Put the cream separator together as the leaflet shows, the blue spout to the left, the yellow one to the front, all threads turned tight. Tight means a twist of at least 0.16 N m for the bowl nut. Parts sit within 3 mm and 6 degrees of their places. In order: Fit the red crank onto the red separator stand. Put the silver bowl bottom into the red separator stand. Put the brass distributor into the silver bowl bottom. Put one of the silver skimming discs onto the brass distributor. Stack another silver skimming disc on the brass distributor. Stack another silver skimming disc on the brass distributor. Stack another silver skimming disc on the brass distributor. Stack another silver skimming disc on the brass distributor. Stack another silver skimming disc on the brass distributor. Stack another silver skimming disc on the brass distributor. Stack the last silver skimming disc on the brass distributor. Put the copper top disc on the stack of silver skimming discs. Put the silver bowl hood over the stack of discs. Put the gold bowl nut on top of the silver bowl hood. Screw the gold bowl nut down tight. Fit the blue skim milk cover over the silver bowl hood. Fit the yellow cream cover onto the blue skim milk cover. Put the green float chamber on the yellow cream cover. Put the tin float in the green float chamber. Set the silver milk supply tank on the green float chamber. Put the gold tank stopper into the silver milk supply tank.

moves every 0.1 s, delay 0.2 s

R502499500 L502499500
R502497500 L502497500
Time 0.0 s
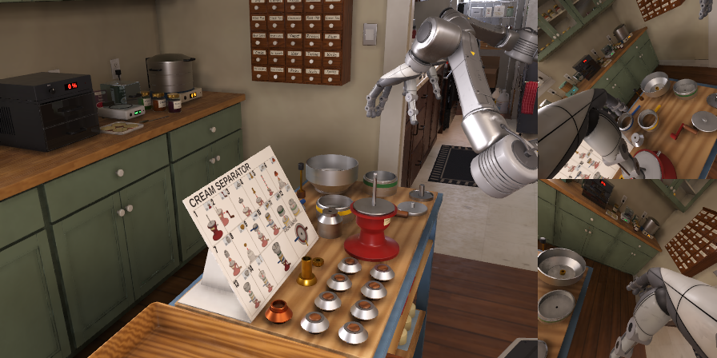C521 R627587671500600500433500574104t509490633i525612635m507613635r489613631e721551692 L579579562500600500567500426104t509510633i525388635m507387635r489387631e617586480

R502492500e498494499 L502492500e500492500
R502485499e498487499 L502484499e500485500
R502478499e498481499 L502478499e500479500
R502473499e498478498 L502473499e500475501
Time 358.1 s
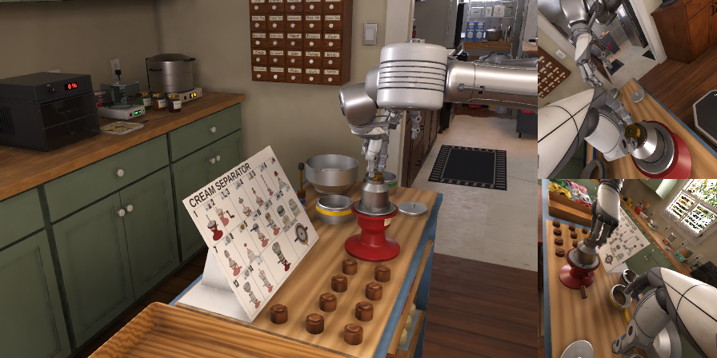C521 R593606602500600500404500474083t510501634i526600635m507601636r489543571e686565662 L564612546500600500451500413017t516467634i525430636m505437634r489454560e555536439

Lt503471489
Lt503471489m500509495
L501500498500500500500t503471489
Lt503471489
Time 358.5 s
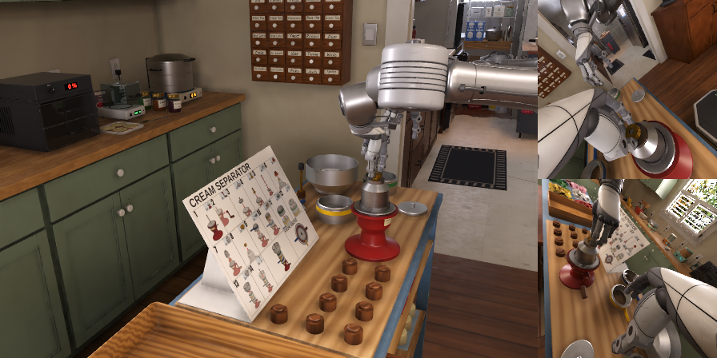C521 R594605602500600500404500474083t510501634i526600635m507601636r489543571e686565662 L564612547499600501451500413016t516467634i526430636m505439633r489454560e555536439

Lt503471488m500507496
Lt503471489m500506497
L501500498500500500500t503471488
Lt503471488i497519493
Lt503471488
Lt503472489m500504498
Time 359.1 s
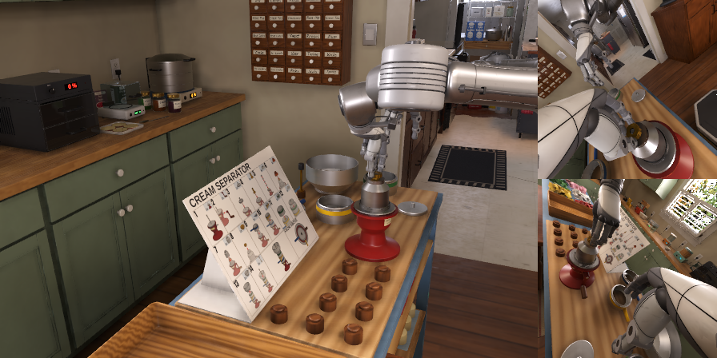C521 R594605602500600500404500474083t510501634i526600635m507601636r489543571e686565662 L563612547499600501451501413014t516466634i526430636m506441632r489454560e555537439

Lt503472489i496520493
Lt502484495i498511497m500502499
Lt500498500i500501500m500501500
Lt500501500i500499500m500499500
Li500499500
Lt500500499i500499500m500499500
Li500499500m500498500
Lt500503499i500496499m500495500
Lt499505500i499496499m500487501r500502505
Lt499506501i499498500m501485502r500503507
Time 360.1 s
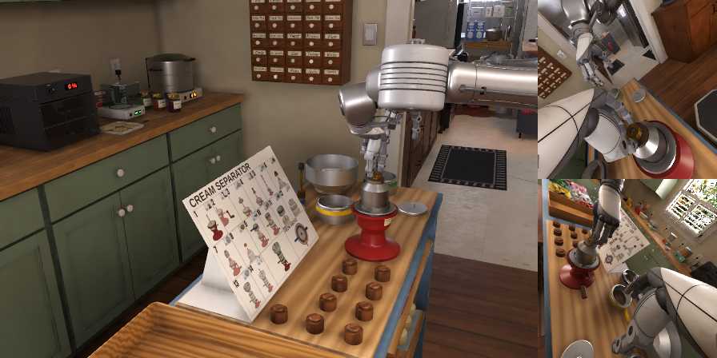C521 R594605602500600500404500474083t510501634i526600635m507601636r489543571e685565662 L563612547499600501451501413019t515469634i527428636m506439633r489454560e555537439

Lt500502501i499501500m501489502r500502508
L502501497m501497501r500501506
L507501494499501499500m500501501r500500504
L509501493498502498500
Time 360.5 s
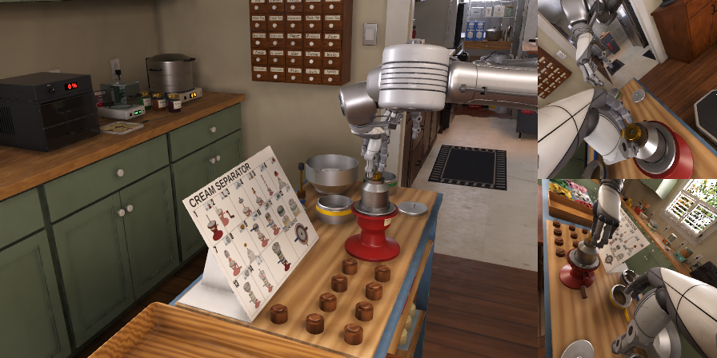C521 R594605602500600500404500474083t510501634i526600635m507601636r489543571e685565662 L564612547499600501451500413034t514474634i526425636m507424634r489456567e555537439

L507500495499504499500
L503500498500504500500r500500501
hold
hold
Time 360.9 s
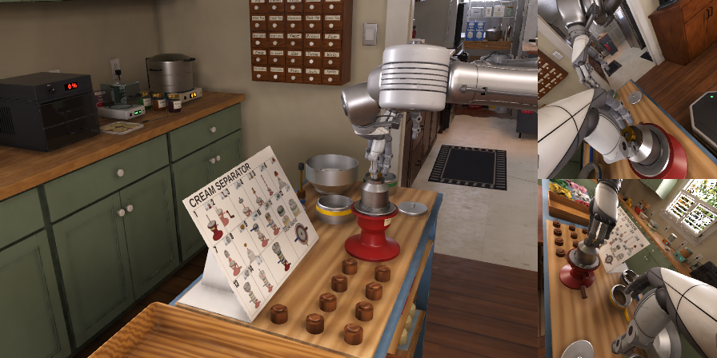C521 R594605602500600500404500474083t510501634i526600635m507601636r489543571e685565662 L566612545500600499448500415031t515473634i526426635m507425635r489457571e555537439

L500501498
hold
hold
L496501499500499500500t500497500i500503500m500503500
L493501499t501494500i500507500m500507500
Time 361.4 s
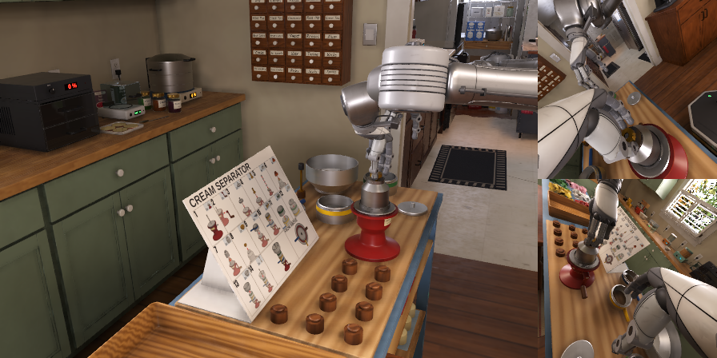C521 R594605602500600500404500474083t510501634i526600635m507601636r489543571e685565662 L567612545500600500447500415031t515473634i526426635m507425635r489457571e555537439

L495501499501499500500t501491500i500509500m500510500
Lt502490500i500505500m500502500
Lt500496499i499503499m500503498
Lt501484494i498508496m500508495r500500497
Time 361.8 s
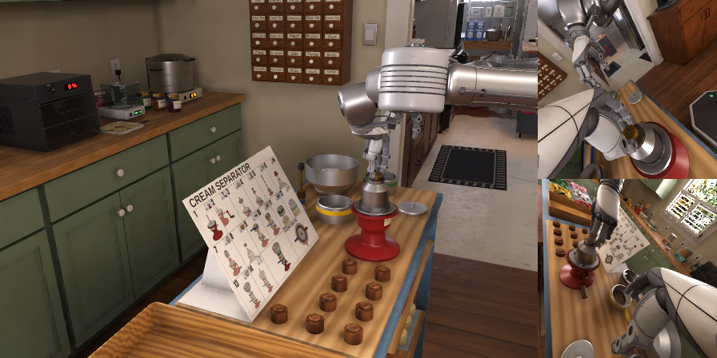C521 R594605602500600500404500474083t510501634i526600635m507601636r489543571e685565662 L565612546501600500448500415022t515469635i526431636m507430637r489457571e555538439

L499502498500504500500t503474489i497514494m499514493
L500501499500508500500t503472489i497515495m499515494r500500497
L500500499500510500500t502473489i497517495m499515494r500500497
L500500499500510500500t502473489r500500497
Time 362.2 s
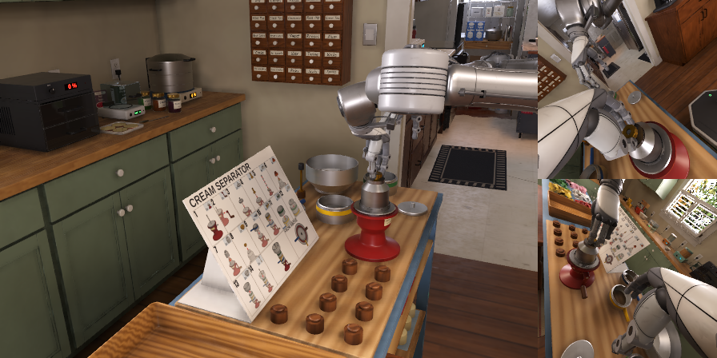C521 R594605602500600500404500474083t510501634i526600635m507601636r489543571e685566662 L565612545501600500445500417020t516466633i526430635m506430635r489457569e555538439

L500500499500510500500t502473489r500500497e497500518
L500500499500510500500t502473489r500499497
L500500499500510501500t502473489i498518494r500499497
L501500498500510500500t502473490r500499497
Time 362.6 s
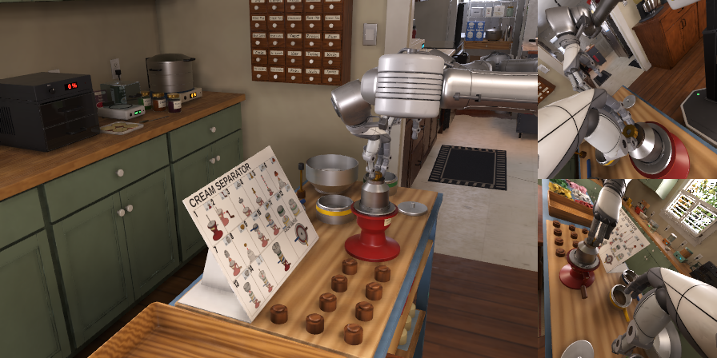C521 R594605602500600500404500474083t510501634i526600635m507601636r489543571e685566662 L565612546501600500434501425019t516466633i525430636m505431635r489456565e554540442

L501500497500510500500t501476491i498517494m501510496r500499497
L501500498500510500500t501474490i497517494m501511495
L501500498500510500500t501473489i496518494m501512495r500499499
L501500497500510500500t501473489i496517494r500498499
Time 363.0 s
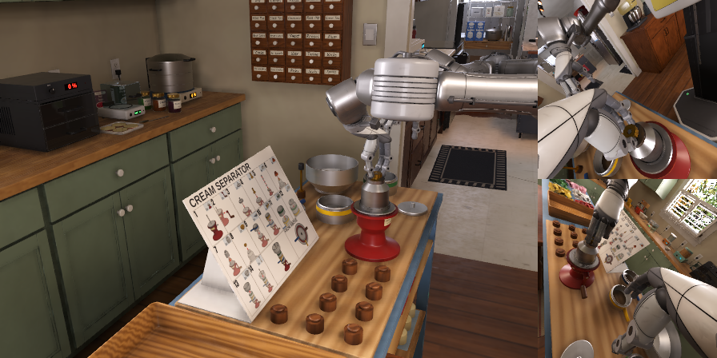C521 R594605602500600500404500474083t510501634i526600635m507601636r489543571e685566662 L564612546500600500424500435018t516466633i527430636m506432635r489455561e553542444

L501500497500510500500t501473489
L501501498500510500500t501473489
L501501498500510500500t501473490
L501500498500509500500t501473489
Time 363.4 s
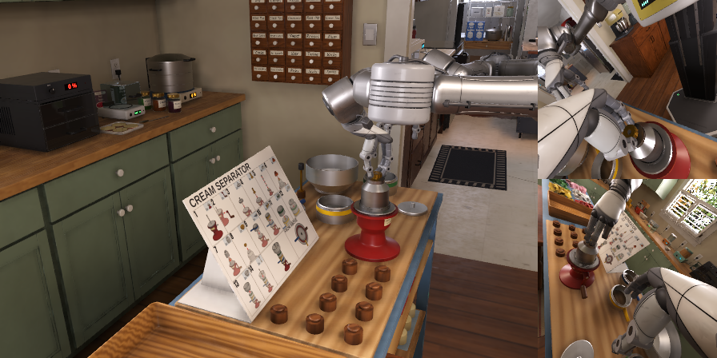C521 R594605602500600500404500474083t510501634i526600635m507601636r489543571e685566662 L564612546501600500416501446019t516466633i525430635m506432635r489453560e553544447

L500500498500506500500t501473489
Lt501473489
Lt501473489
Lt501473489
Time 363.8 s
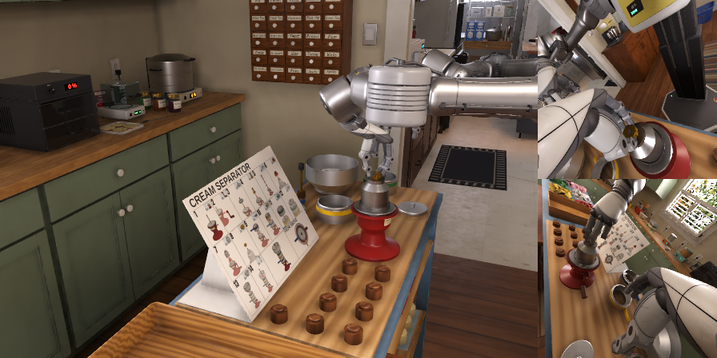C521 R594605602500600500404500474083t510501634i526600635m507601636r489543571e685566662 L564612546501600500411501455019t516466633i525430635m506432635r489453560e552545450

Lt500479493i498513496m500509496
Lt500493498i500505499m500503499
Lt500501500i500499500m500499500
hold
L501501498t500501500
Li500499500m500500499
Lt500502500i500497500m500498500
Lt499506500i500494500m500494500r500502503
Lt499507500i500497500m501494500r500503507
Lt499504500m501496500r500503507
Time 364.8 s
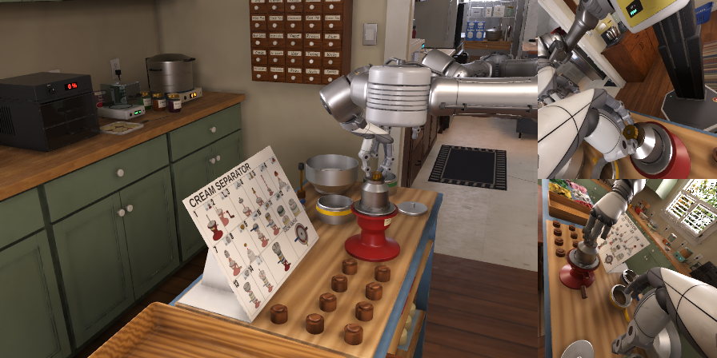C521 R594605602500600500404500474083t510501634i526600635m507601636r489543571e685566662 L565612546501600500411501455025t515469634i526427636m506429635r489453560e552545450

Lm501499500r500502507
Lm500501500r500501505
hold
hold
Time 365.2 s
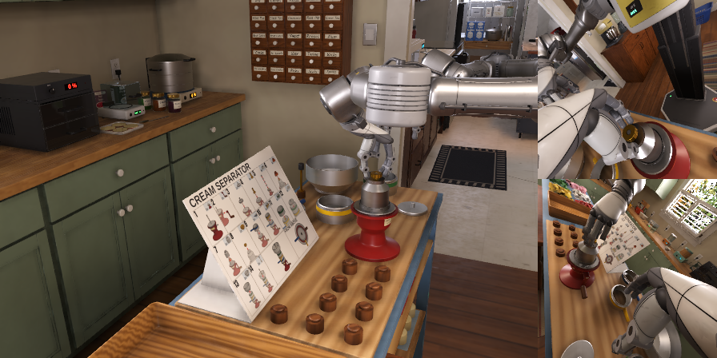C521 R594605602500600500404500474083t510501634i526600635m507601636r489543571e685566662 L565612546501600500411501455035t514475634i525424636m507423635r489456568e552545450

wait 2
Rt500499500i500503500
Rt498489498i500514495m500508497r500500506
Rt497475493i499524490m500519493r498510528
Rt496467486i499531483m500534483r497548549
Rt497471483i499527482m500532481r498591533
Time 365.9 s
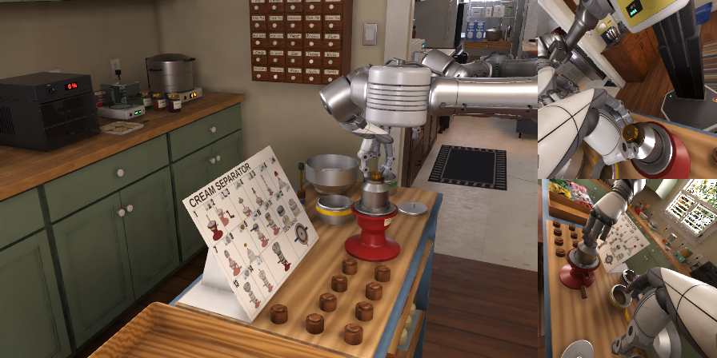C521 R594605602500600500404500474089t510499634i526605635m507602635r489543572e685566662 L565612546501600500411501455034t514475634i525424636m507424635r489457571e552545451

Ri499518486m499520486r500588509
Ri500509492m499511491r503555488
Rt498483489i500504497r502518490
Rm500503498r501506496
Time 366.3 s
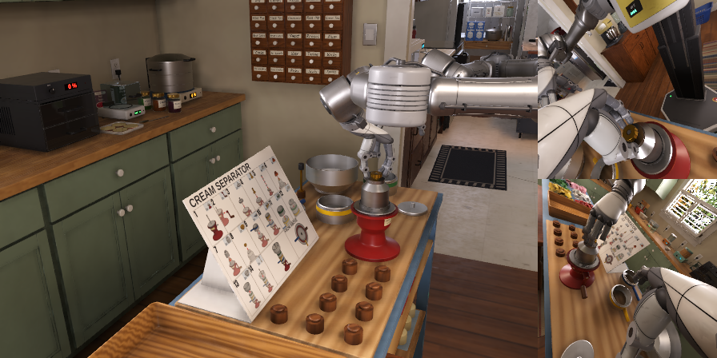C521 R594605602500600500404500474104t508479626i525640614m507639615r487633615e685566662 L565612546501600500411501455034t514475634i525424636m507424635r489457571e552545451

R498502497t500496496i500499501m500498502r501499502 L500498498t500502500i500498499m500497500
R487507496500501500500t501510508i500495505m500494506r501494506 L499487496500498500500i500497499e500488509
R473514495500503501500t501509508i500492508m500491509r500490509 L497476492500495500500i500497500
R461520494500505502500t501508506i500490510m500490510r500489509 L492479481500486501500
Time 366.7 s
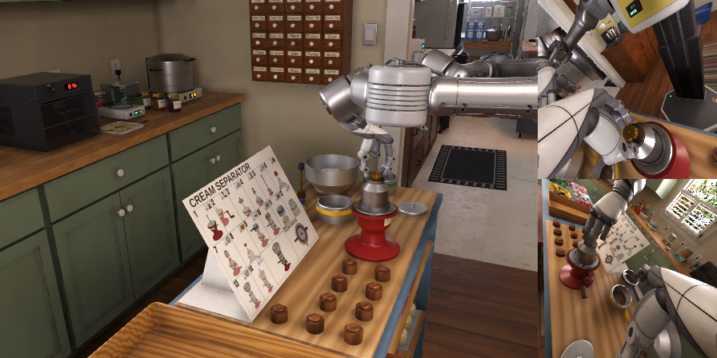C521 R593606602500600500404500474104t506462616i525642612m506642613r488643609e685566662 L565612546501600500411501455035t514475634i525424636m507424635r489457571e552545450

R453524493500506502500t501504502i500489510m500489509r500495504 L487490469500477500500
R450525492501506502500i500494504m500494504r500495504 L484497462500472500500
R449526492501506502500i500495504m500496503r500497503 L484500460500472500500e513487458
R449526493501506503500i500498501 L485501462501472500500e515487461
